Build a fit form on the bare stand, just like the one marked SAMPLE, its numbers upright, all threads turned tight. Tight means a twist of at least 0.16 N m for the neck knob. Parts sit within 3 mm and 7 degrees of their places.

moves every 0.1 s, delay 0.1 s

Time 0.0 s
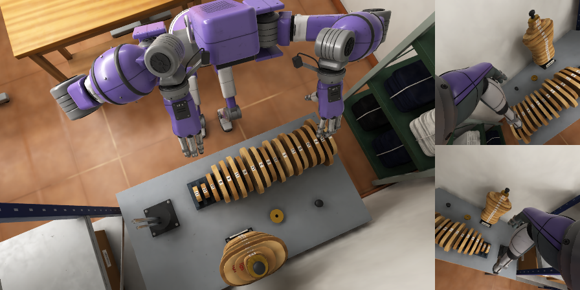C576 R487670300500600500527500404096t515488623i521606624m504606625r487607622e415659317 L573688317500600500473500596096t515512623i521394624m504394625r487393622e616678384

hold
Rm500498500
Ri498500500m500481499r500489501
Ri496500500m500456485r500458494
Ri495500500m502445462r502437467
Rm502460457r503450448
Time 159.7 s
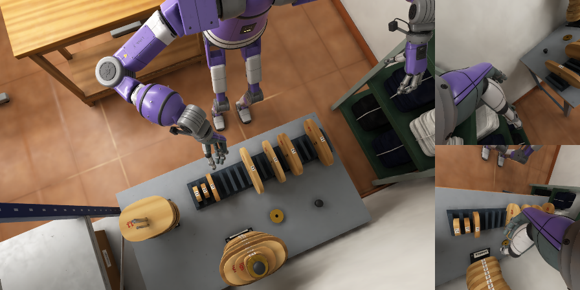C576 R505738290518557420549566558026t515527624i524567625m506567625r490541566e422695352 L654715364500600500470500596096t515512623i521394624m504394625r487393622e642661462

R548502511516512493500e539524474
R547502511515511494500
R547503511515511494500
R548502511515512493500
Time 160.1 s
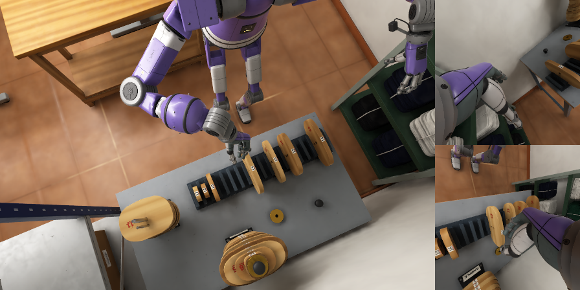C576 R524739296511573432563548561026t515527624i524567625m506567625r490541566e438706341 L654715364500600500470500596096t515512623i521394624m504394625r487393622e642661462

R548502511515512493500
R549503511515512493500
R548503510515511494500
R550504511515511493500
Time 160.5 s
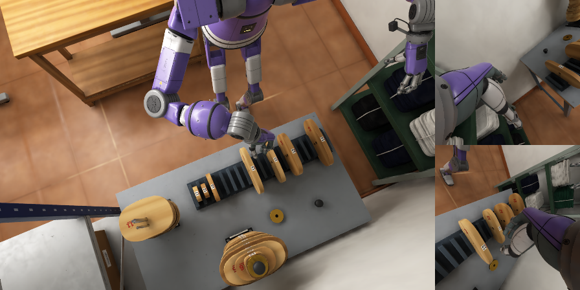C576 R544741301508585448577528557026t515527624i524567625m506567625r490541566e456713335 L654715364500600500470500596096t515512623i521394624m504394625r487393622e642661462

R550505511515511493500
R552507511515511493500
R551509510514511494500
R547512510513510494500
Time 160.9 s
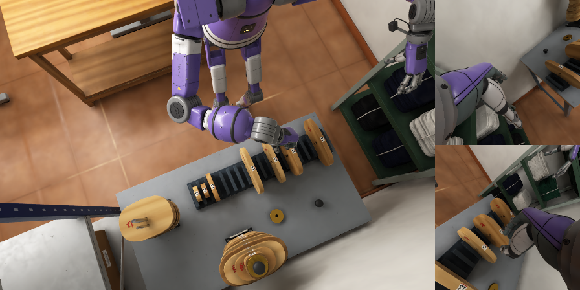C576 R564743306509594466587509548026t515527624i524567625m506567625r490541566e474718334 L654715364500600500470500596096t515512623i521394624m504394625r487393622e642661462

R533515506509507496500
R517515502504504498500
R506509500
hold
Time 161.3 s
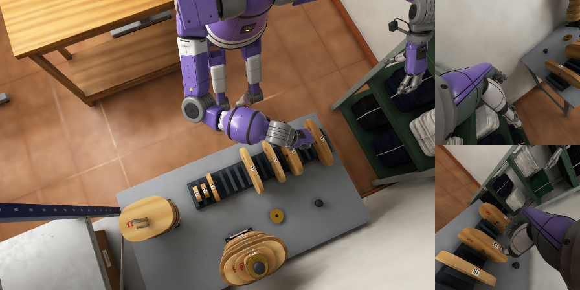C576 R577749309510597477592501540026t515527624i524567625m506567625r490541566e486721336 L654715364500600500470500596096t515512623i521394624m504394625r487393622e642661462

hold
R500508500
R501516499
R501521499
R501520498t500502500i500498500m500498500
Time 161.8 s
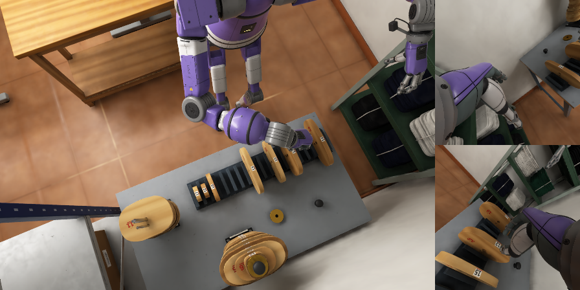C576 R577752309510597476592500540026t515527624i524567625m506567625r490541566e487723337 L654715364500600500470500596096t515512623i521394624m504394625r487393622e642661462

R501519498t500505500i500496500m500495500
R501519497
R501517497t500504500i500496500m500495500
R501514498t500503500i500496500m500495500
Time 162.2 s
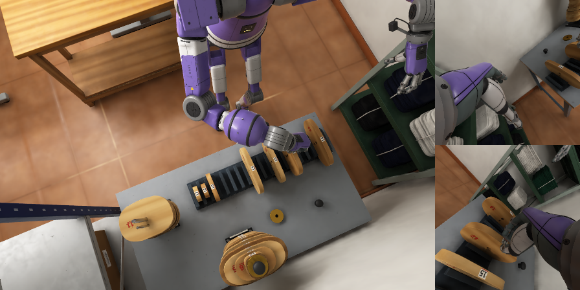C576 R577761308510597476592500540018t515531624i524564625m506563625r490541566e487725339 L654715364500600500470500596096t515512623i521394624m504394625r487393622e642661462

R501510499t500498500i500496500m500501500
R500507499t500503499i500499500m500498499
R500504499t501514496i499496498m500494497r500500498
Rt503524492i498492497m499489496r500500497
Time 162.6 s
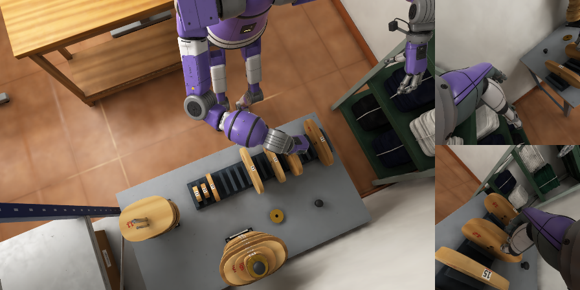C576 R578765307510597476591500540017t515530624i524561625m506562625r490541566e488726340 L654715364500600500470500596096t515512623i521394624m504394625r487393622e642661462

Rt503525491i498489496m499488495r500500497
R500499500r500500497
R500491500r500500497
R500480500r500500497
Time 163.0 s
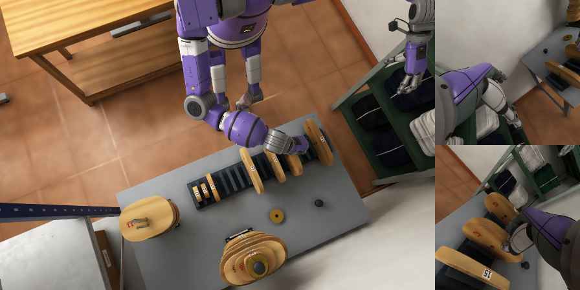C576 R578765307510597476591500540013t515533624i523561625m506561625r490541563e488726340 L654715364500600500470500596096t515512623i521394624m504394625r487393622e642661462

R501463500r500500497
R500451500500499500500
R498447499498495504500r500501497
R494453498496490509500
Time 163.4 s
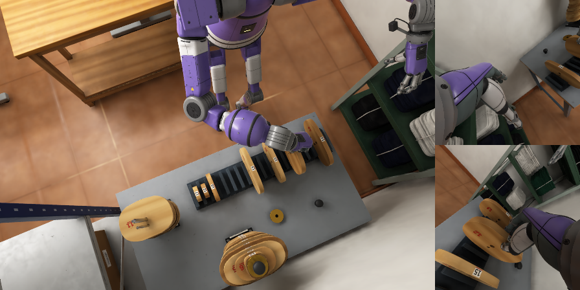C576 R578752307510597476591500541013t515533624i523561625m506561625r490541559e488722337 L654715364500600500470500596096t515512623i521394624m504394625r487393622e642661462

R490461496494487512500
R486472495493487512500t502523491r500501499
R483478495492486512500
R482482495492486512500
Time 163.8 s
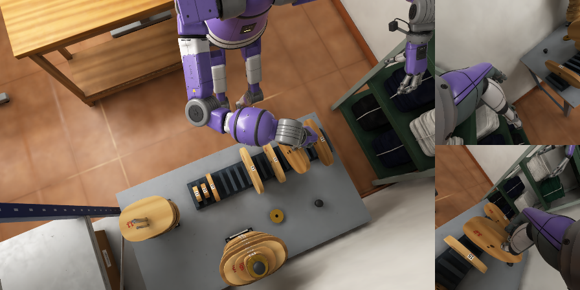C576 R574736306501595469583517554013t515533624i523561625m506561625r490542557e491711329 L655715364500600500470500596096t515512623i521394624m504394625r487393622e642661462

R480482494491486512500
R478482493491486511500
R475482492490486511500
R475483492489486510500
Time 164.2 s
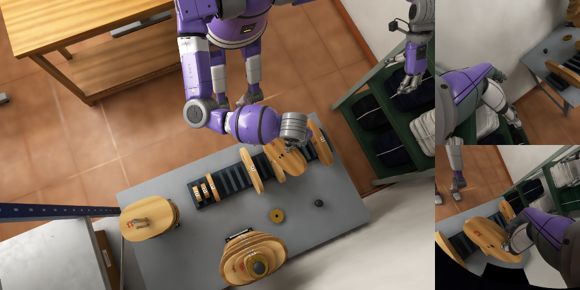C576 R565728303493590456566537566013t515533624i523561625m506561625r490542556e490703324 L655715364500600500470500596096t515512623i521394624m504394625r487393622e642661462

R473483492489486510500e481475489
R472484492489486509500e476472489
R471484491488487508500e472471491
R471485491488487507500e473476495
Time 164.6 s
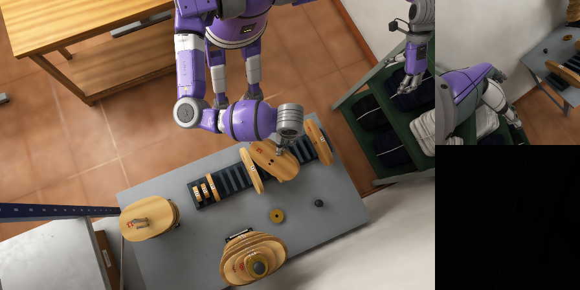C576 R554721298493580441546555570013t515533624i523561625m506561625r490542556e483693320 L655715364500600500470500596096t515512623i521394624m504394625r487393622e642661462

R469485490487486507500
R468486490487486507500
R467485490487486506500
R465484489486486505500
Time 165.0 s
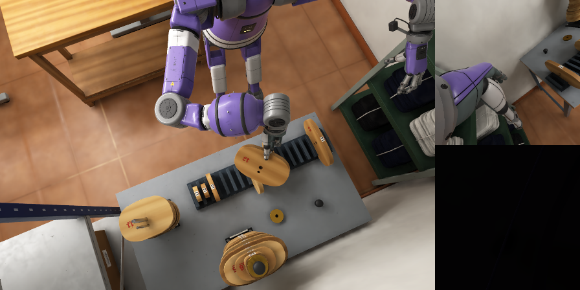C576 R542715294499568426526571565013t515533624i523561625m506560625r490542556e471686319 L654715364500600500470500596096t515512623i521394624m504394625r487393622e642661462

R465484489486487504500
R463483489486487504500
R462482488486487503500
R459481486485486503500
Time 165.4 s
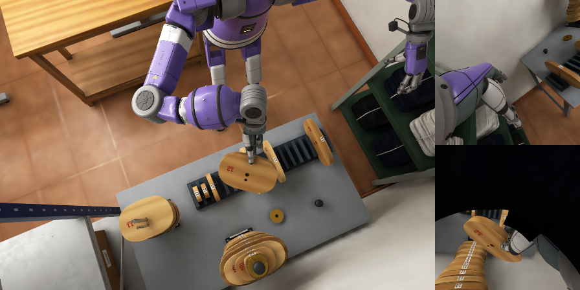C576 R528708288511552415510584553013t515533624i523561625m506560625r490542556e455682322 L654715364500600500470500596096t515512623i521394624m504394625r487393622e642661462

R457481485485486502500
R455480485485486501500
R452478483485486500500
R450478483486486499500
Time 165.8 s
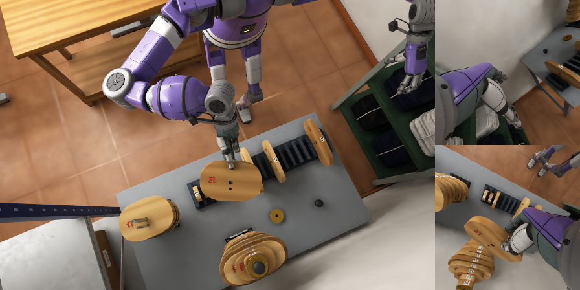C576 R511699282528534410499594535013t515533624i523561625m506560625r490542556e434679334 L654715364500600500470500596096t515512623i521394624m504394625r487393622e642661462

R449477482487487498500t500523491r500501499
R448478481487488498500
R448480481488489498500
R447483480489490498500
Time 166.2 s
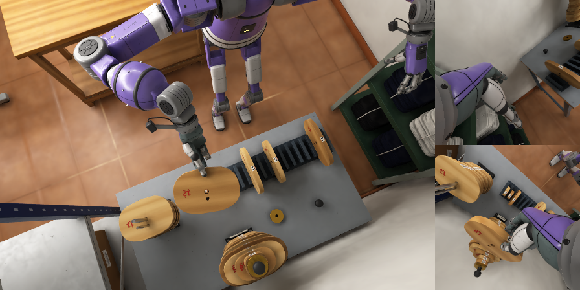C576 R491690274545517412497598517013t515533624i523561625m506560625r490543556e415672354 L654715364500600500470500596096t515512623i521394624m504394625r487393622e642661462

R446488479491491498500
R444492478491492498500
R445496478492493498500
R446500478493494498500
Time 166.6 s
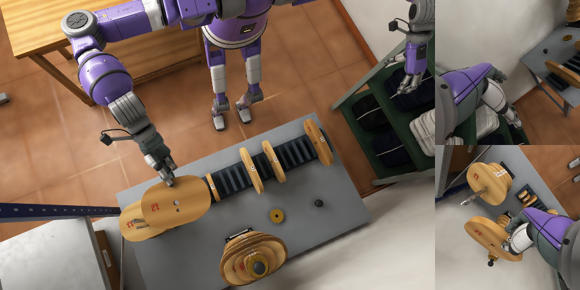C576 R469684265557504418499600504013t515533624i523561625m506560625r490543555e409666369 L654715364500600500470500596096t515512623i521394624m504394625r487393622e642661462

R446505478495495498500
R451508479496497499500
R461508483
R472507488
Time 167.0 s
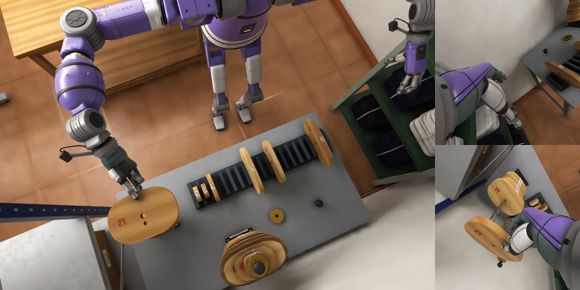C576 R448685256562496422502600497013t515533624i523561625m506560625r490543555e409666369 L654715364500600500470500596096t515512623i521394624m504394625r487393622e642661462

R487504494
hold
R500500500499500500500
hold
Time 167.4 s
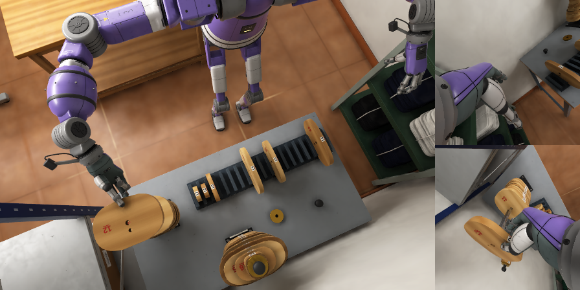C576 R440687253562496422502600496013t515533624i523561625m506560625r490543555e410668366 L654715364500600500470500596096t515512623i521394624m504394625r487393622e642661462

hold
R500503501499499500500
R499508501499499501500
R499512501
